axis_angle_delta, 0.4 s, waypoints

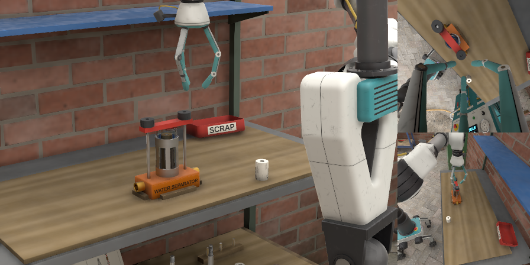R 566 -179 279, 0 0 -100, 14 -99 0, 45, tips 0 -29 200, 25 14 200, -25 14 200. Base. Camera -491 1066 637, 61 -74 -29, -77 -64 -1

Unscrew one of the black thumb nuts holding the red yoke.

position: 1.1 2.2 -5.5; rotation: 0.03 0.00 -1.00 18.0; gripper: 4.5; thumb: 0.0 0.0 0.0; index: -0.1 0.0 0.0; middle: 0.1 0.0 0.0
base: 0.0 0.0 0.0
